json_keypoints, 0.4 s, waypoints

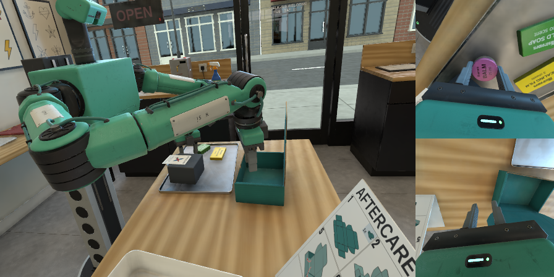R 669 -216 203, 0 17 -98, -32 93 16, 31. L 353 131 32, -2 0 -100, 78 62 -1, 52. Base. Camera 738 -801 525, -27 88 -38, 96 25 -11
{"right": {"points": [669.0, -236.7, 321.5, 677.6, -239.6, 199.2, 661.3, -192.3, 207.4]}, "left": {"points": [355.2, 130.6, 151.9, 381.3, 153.0, 31.4, 324.9, 108.3, 32.4]}, "base": [0.0, 0.0, 0.000]}

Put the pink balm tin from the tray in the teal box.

{"right": {"points": [668.7, -236.7, 322.0, 677.3, -239.4, 199.7, 661.0, -192.2, 208.0]}, "left": {"points": [402.8, 117.5, 240.0, 409.9, 140.9, 117.6, 360.4, 93.9, 125.0]}, "base": [0.7, 0.0, 0.000]}
